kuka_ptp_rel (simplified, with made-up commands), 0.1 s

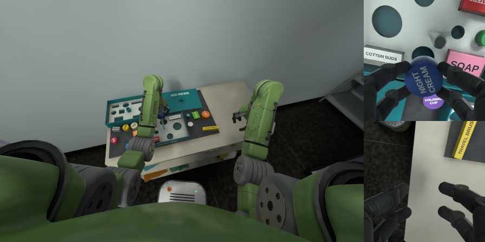R joints 15 -23 90 49 114 154 72, 463 -300 198, 0 0 -100, 89 46 0, 38, tips 18 -27 147, 18 27 147, -18 27 146, -18 -27 147. L joints -3 11 35 71 111 159 52, 547 171 134, 0 0 -100, -47 88 0, 34, tips 19 24 147, 18 -26 147, -18 -25 146, -18 24 146. Torso joints 752. Base. Camera 102 4 784, 52 4 -85, 7 -100 0

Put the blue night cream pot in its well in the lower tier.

R: PTP_REL {A1 -0.96, A2 0.46, A3 -1.16, A4 1.00, A5 0.22, A6 -0.69, A7 0.90}
R: GRIP(28.3)
R: SET_thumb({thumb_x 0.0, thumb_y 4.0, thumb_z -2.0})
R: SET_index({index_x 0.0, index_y -6.0, index_z -2.0})
R: SET_middle({middle_x 0.0, middle_y -5.0, middle_z -2.0})
R: SET_ring({ring_x 0.0, ring_y 6.0, ring_z -2.0})
L: PTP_REL {A1 0.02, A2 0.76, A3 -2.72, A4 1.24, A5 1.91, A6 -2.13, A7 1.88}
L: GRIP(19.2)
